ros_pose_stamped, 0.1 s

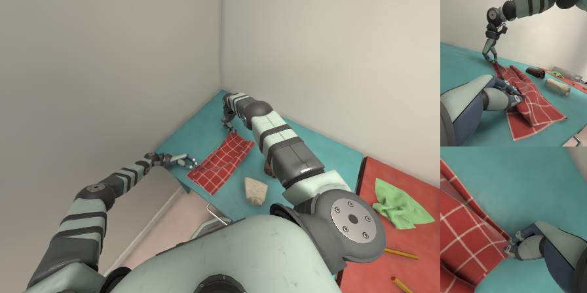R 572 -266 822, -59 -33 -73, 64 37 -68, 0, tips 14 35 105, 19 42 106, 3 40 105, -11 38 103. L 431 -2 833, -80 -51 -32, -51 85 -8, 0, tips 15 -42 103, 18 -55 105, 3 -42 106, -11 -44 102. Base. Head -20 58. Camera 121 -24 1490, 49 -18 -85, -34 -94 0
right_pose: {position: {x: 0.5717, y: -0.2660, z: 0.8220}, orientation: {x: -0.468, y: -0.805, z: 0.314, w: 0.186}}
right_gripper: {position: 0.0000}
right_thumb: {thumb_x: 0.0138, thumb_y: 0.0351, thumb_z: 0.1045}
right_index: {index_x: 0.0187, index_y: 0.0424, index_z: 0.1056}
right_middle: {middle_x: 0.0033, middle_y: 0.0404, middle_z: 0.1052}
right_ring: {ring_x: -0.0106, ring_y: 0.0384, ring_z: 0.1026}
left_pose: {position: {x: 0.4311, y: -0.0021, z: 0.8327}, orientation: {x: 0.195, y: -0.789, z: 0.187, w: 0.552}}
left_gripper: {position: 0.0000}
left_thumb: {thumb_x: 0.0154, thumb_y: -0.0423, thumb_z: 0.1034}
left_index: {index_x: 0.0176, index_y: -0.0545, index_z: 0.1049}
left_middle: {middle_x: 0.0030, middle_y: -0.0418, middle_z: 0.1056}
left_ring: {ring_x: -0.0105, ring_y: -0.0444, ring_z: 0.1024}
base: {forward: 0.0000, left: 0.0000, turn_left: 0.000}
head: {pan: -0.349, tilt: 1.012}

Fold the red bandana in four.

right_pose: {position: {x: 0.5717, y: -0.2661, z: 0.8220}, orientation: {x: -0.468, y: -0.805, z: 0.314, w: 0.186}}
right_thumb: {thumb_x: 0.0150, thumb_y: 0.0533, thumb_z: 0.0968}
right_index: {index_x: 0.0162, index_y: 0.0291, index_z: 0.0995}
right_middle: {middle_x: 0.0038, middle_y: 0.0352, middle_z: 0.1028}
right_ring: {ring_x: -0.0106, ring_y: 0.0390, ring_z: 0.1025}
left_pose: {position: {x: 0.4309, y: 0.0016, z: 0.8334}, orientation: {x: 0.201, y: -0.793, z: 0.186, w: 0.544}}
left_gripper: {position: 0.0242}
left_thumb: {thumb_x: 0.0124, thumb_y: -0.0183, thumb_z: 0.1044}
left_index: {index_x: 0.0176, index_y: -0.0605, index_z: 0.1049}
left_middle: {middle_x: 0.0030, middle_y: -0.0578, middle_z: 0.1057}
left_ring: {ring_x: -0.0104, ring_y: -0.0589, ring_z: 0.1028}
base: {forward: 0.0000, left: -0.0001, turn_left: 0.000}
head: {pan: -0.350, tilt: 1.012}
